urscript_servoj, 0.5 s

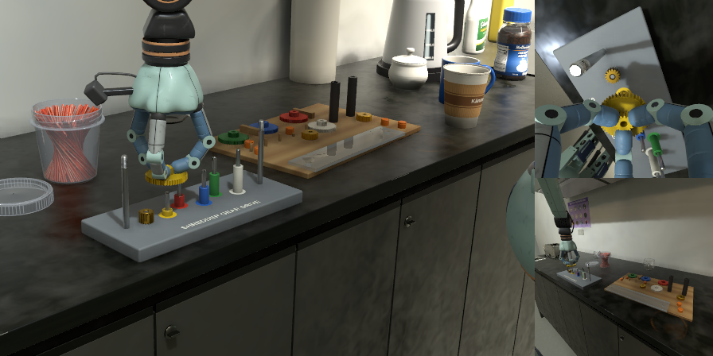R joints -52 43 86 -9 46 108, 332 456 78, 0 1 -100, 65 -76 0, 12, tips 0 -14 132, 13 6 132, -12 7 132. Torso joints 274. Base. Camera -505 1048 447, 69 -64 -34, -67 -74 3
servoj([-0.9099, 0.7509, 1.5035, -0.1485, 0.7996, 1.8767])
rq_move(234)
set_thumb([0.000, -0.014, 0.132])
set_index([0.013, 0.006, 0.132])
set_middle([-0.012, 0.007, 0.132])
set_torso([0.274])
set_base([0.000, 0.000, 0.0000])

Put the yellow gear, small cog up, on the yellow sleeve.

servoj([-0.9076, 0.7654, 1.5107, -0.1512, 0.7772, 1.8785])
rq_move(255)
set_thumb([0.000, -0.011, 0.130])
set_index([0.008, 0.005, 0.129])
set_middle([-0.008, 0.004, 0.129])
